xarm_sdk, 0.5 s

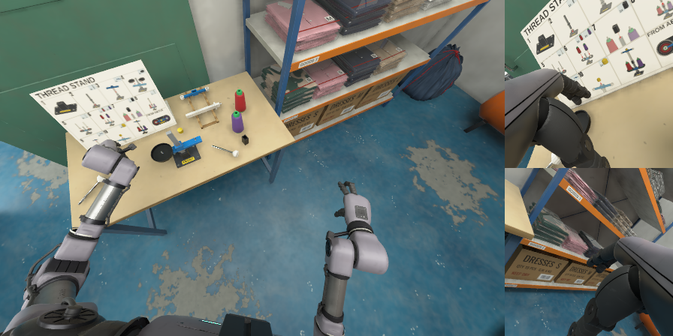R 408 -290 119, 42 -6 -90, 90 -5 43, 96, tips 15 -12 123, 26 105 124, 5 106 125, -11 40 66, -27 38 59. L 456 593 111, 9 13 -99, -57 -81 -16, 96, tips 15 12 123, 26 -105 124, 5 -106 125, -11 -40 66, -27 -37 60. Base. Head 9 67. Camera 218 9 739, 39 6 -92, 16 -99 0
right.set_servo_cartesian([407.7, -289.8, 118.6, 154.8, 2.1, 86.2])
right.set_gripper_position(850)
right.move_thumb(14.7, -11.9, 122.8)
right.move_index(25.9, 105.4, 124.4)
right.move_middle(5.0, 106.1, 125.3)
right.move_ring(-11.3, 40.1, 65.8)
right.move_little(-27.0, 37.5, 59.2)
left.set_servo_cartesian([455.9, 592.8, 110.8, -170.7, 0.2, -35.0])
left.set_gripper_position(850)
left.move_thumb(15.0, 12.3, 123.0)
left.move_index(25.9, -105.5, 124.4)
left.move_middle(5.0, -106.2, 125.3)
left.move_ring(-11.3, -40.0, 66.2)
left.move_little(-27.0, -37.4, 59.9)
base.move(0.0, 0.0, 0.0)
head.move(9.2, 66.6)

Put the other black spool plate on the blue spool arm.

right.set_servo_cartesian([407.6, -289.9, 118.6, 154.8, 2.1, 86.2])
right.move_thumb(14.8, -12.2, 123.6)
right.move_index(25.5, 105.6, 124.7)
right.move_middle(5.0, 106.2, 125.3)
right.move_ring(-11.5, 40.1, 65.3)
right.move_little(-27.1, 37.5, 59.1)
left.set_servo_cartesian([460.6, 664.3, 94.3, -174.9, -0.5, -21.3])
left.move_thumb(15.0, 11.9, 123.1)
left.move_index(25.9, -105.4, 124.4)
left.move_ring(-11.1, -40.1, 66.1)
left.move_little(-26.8, -37.2, 60.1)
